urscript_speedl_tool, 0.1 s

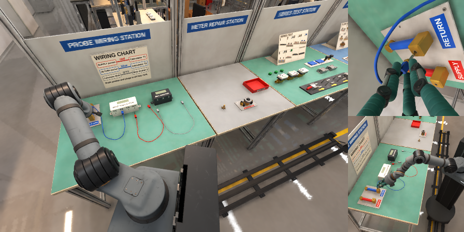R -611 745 672, -43 70 57, 42 72 -56, 18. Base. Camera 861, 0 76 64, 100 0 0

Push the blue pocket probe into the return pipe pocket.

speedl(in_tool([-0.002, 0.028, 0.022, 0.00, 0.00, 0.00]), a=5)
rq_move(238)
set_base([0.000, 0.000, 0.00])
